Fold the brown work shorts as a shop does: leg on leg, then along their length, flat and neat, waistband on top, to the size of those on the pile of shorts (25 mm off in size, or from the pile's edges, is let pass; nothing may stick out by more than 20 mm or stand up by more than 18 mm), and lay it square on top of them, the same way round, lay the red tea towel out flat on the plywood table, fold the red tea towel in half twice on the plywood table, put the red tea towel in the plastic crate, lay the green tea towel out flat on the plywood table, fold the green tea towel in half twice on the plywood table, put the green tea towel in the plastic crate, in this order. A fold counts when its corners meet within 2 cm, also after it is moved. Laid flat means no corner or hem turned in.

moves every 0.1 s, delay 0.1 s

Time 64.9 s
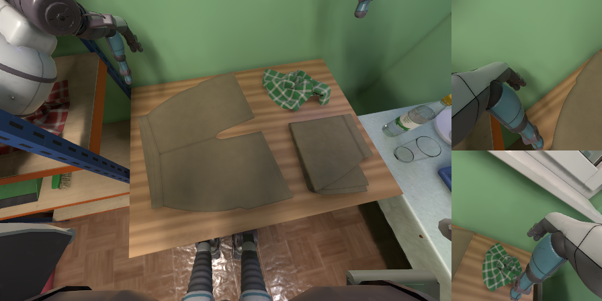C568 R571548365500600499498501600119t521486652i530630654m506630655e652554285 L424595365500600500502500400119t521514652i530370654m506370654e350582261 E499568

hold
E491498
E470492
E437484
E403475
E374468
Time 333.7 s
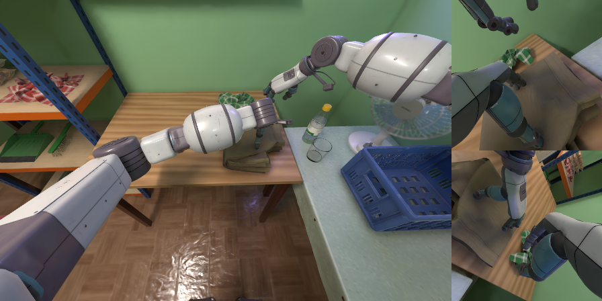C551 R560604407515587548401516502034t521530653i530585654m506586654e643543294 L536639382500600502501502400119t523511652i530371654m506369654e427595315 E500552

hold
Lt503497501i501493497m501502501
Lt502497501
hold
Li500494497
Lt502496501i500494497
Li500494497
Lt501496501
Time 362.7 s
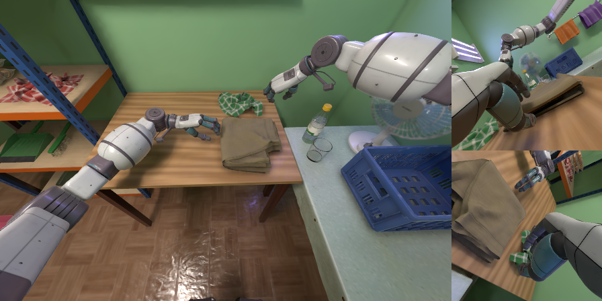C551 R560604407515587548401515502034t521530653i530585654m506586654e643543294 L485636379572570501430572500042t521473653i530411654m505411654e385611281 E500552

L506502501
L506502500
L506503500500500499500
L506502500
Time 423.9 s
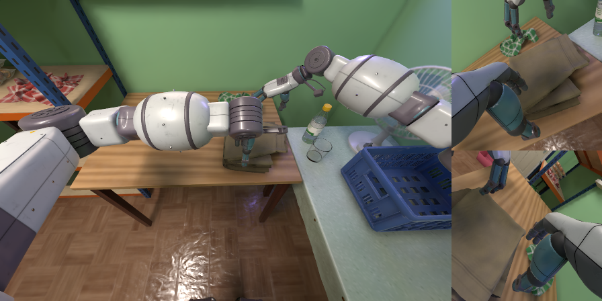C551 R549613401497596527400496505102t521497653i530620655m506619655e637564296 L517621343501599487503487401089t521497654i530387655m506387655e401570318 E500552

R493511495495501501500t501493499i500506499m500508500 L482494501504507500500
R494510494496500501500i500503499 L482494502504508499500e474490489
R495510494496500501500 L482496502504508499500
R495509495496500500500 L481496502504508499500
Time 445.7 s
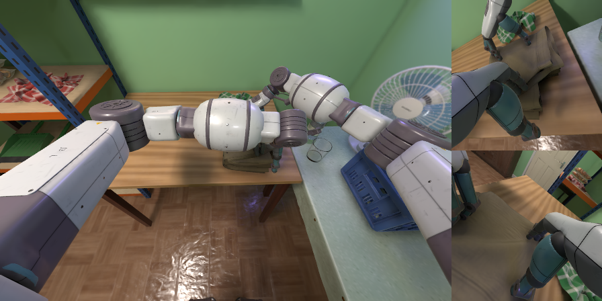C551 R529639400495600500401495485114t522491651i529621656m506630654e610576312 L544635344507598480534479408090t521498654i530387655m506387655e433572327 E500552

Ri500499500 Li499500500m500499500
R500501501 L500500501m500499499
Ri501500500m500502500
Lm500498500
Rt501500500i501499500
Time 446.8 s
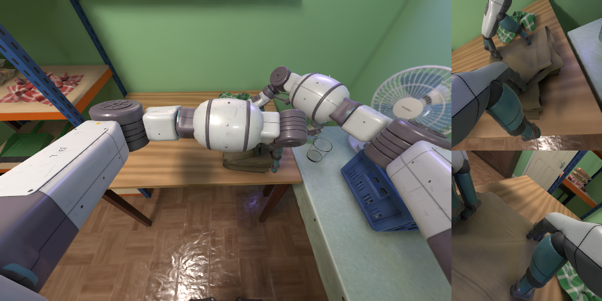C551 R529638400495600500401495485114t523491651i530621655m506630654e610575312 L544635344507598480534479408091t521498654i530387655m506386654e433572326 E500552

L494502500
L493501500
Ri500497501 L493501500i499500500
L493501500
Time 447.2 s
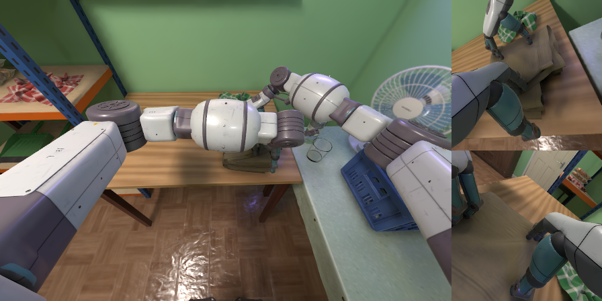C551 R529638400495600500401495485113t523491651i530619656m506630654e610576312 L542636343507598481534479408091t521498654i531387655m506386654e431572326 E500552

L493501500
Ri499497500 L493501500i499499500
Ri499498500 L493502500
Rm500502500
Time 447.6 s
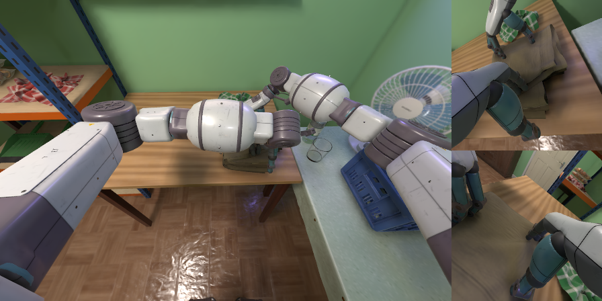C551 R529638400494600500401494485113t523491651i530618656m506630654e610576312 L539635343507598481534479408091t521498654i530387655m506386654e429572326 E500552

hold
L499501500
Ri500499500 Lm500500501
Li499500500
hold
Ri501498501 Lm499500500
Ri501497501
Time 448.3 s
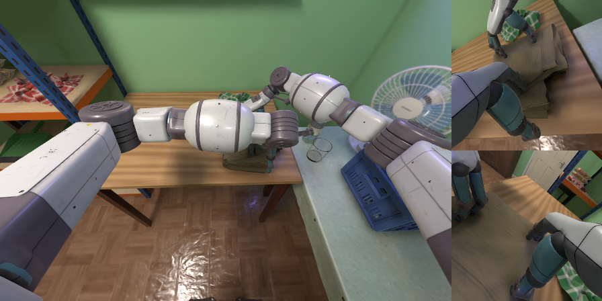C551 R529638400495600500401495485113t523491651i529618656m506630655e610576312 L538635343507598481534479408091t521498654i529387655m506387655e427572326 E500552

Ri500498501
hold
Ri500499500
Ri500500499
Ri500501499 Lm499499499
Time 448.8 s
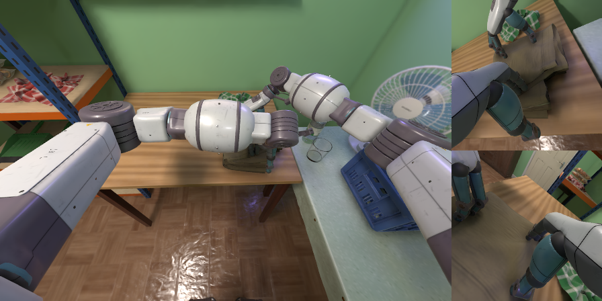C551 R529638400494600500401494485113t523491651i529618656m506630655e610576312 L538635343507598481534479408090t521498654i529387655m506387655e427572326 E500552

hold
Ri500499501 Li501500500
Ri500498501
Ri500499500
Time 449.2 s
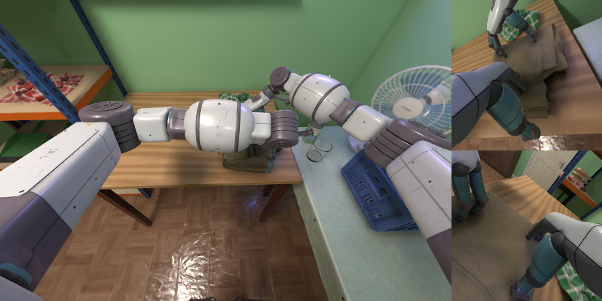C551 R529638400495600500401495485113t523491651i529619656m506630655e610576312 L538636343507598481534479408091t521498654i530387655m506387654e427572325 E500552

Rm499501499 Lm500500501
hold
hold
Ri500499501
Ri500498501m500502500
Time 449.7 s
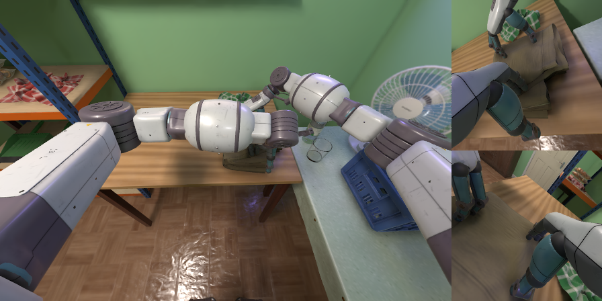C551 R529638400495600500401495485113t523491651i530619656m505630654e610576312 L538635343507598481534479408090t521498654i530387655m506387655e428572325 E500552

Ri500499500 Li499500500
hold
hold
hold
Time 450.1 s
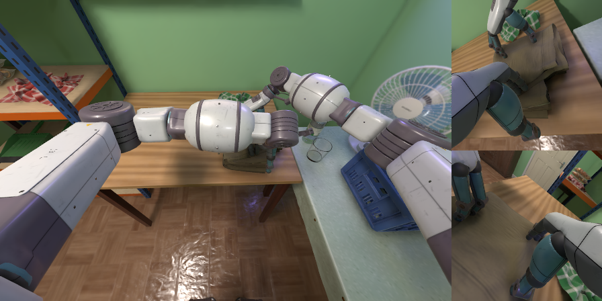C551 R529638400495600500401495485113t523491651i530619656m506630654e610576312 L538635343507598481534479408090t521498654i530387655m506387655e428572325 E500552

hold
hold
Lm500499500
Ri500498501m500502501
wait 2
L500496501
Ri501500500m500502499 L500490501
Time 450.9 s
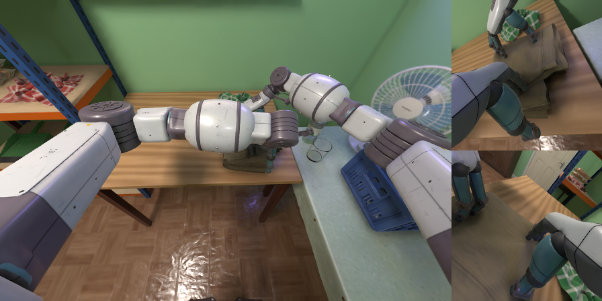C551 R529638400495600500401495485113t523491651i529618656m506630655e610575312 L538635343507598481534479408091t521498654i530387655m506387655e428572326 E500552

L500484501500501500500
Ri500501499 L500482500500503500500e498488503
Ri500502499 L501484501500507500500m500501500e496484504
L501487503499511500500e494486503
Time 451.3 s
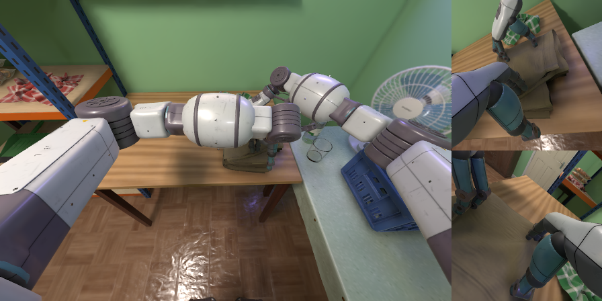C551 R529638400494600500401495485113t524491651i530619656m506630655e610576312 L538629343507598481531479407091t521498654i529387655m506386655e427570326 E500552

L501490505499514500500i501500500e492489502
Ri500499500 L501490507500515500500e492489501
Rm499501499 L501491508500514500500e492489501
Ri499498501 L501492509500514500500
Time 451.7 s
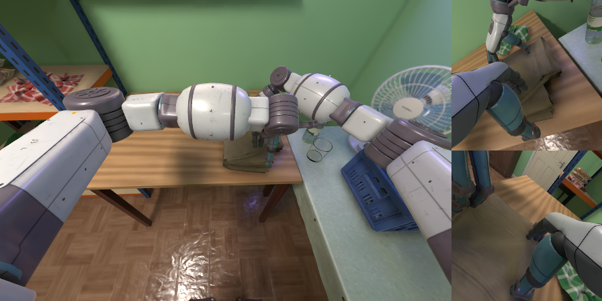C551 R529638400495600500401495485114t524491651i530620655m506630655e610576312 L538625345502598479513479403090t521498654i530387655m506387655e425564327 E500552

Ri499497501 L501494509500514500500
L502496509500514500500
Ri500499500 L502498510499514499500
Rm500502500 L502499511499514499500
